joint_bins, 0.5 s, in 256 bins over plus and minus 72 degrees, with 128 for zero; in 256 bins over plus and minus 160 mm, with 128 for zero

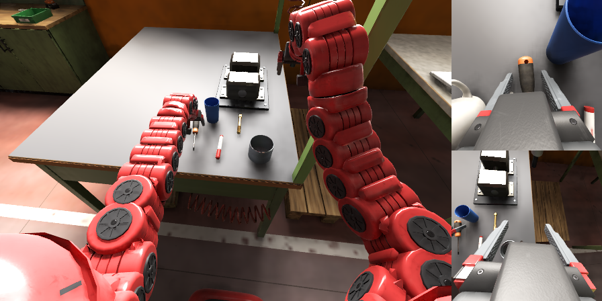R joints 39 32 -32 14 -20 -38 19, 765 -142 358, 65 -13 -75, -12 -99 7, 80. L joints 9 29 -3 0 -2 -18 5, 855 233 20, 50 5 -87, 12 -99 1, 62. Torso joints 626. Camera 162 9 668, 64 7 -77, 11 -99 0

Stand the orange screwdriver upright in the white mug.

128 128 128 128 128 128 128 255 120 126 134 131 131 126 124 197 127
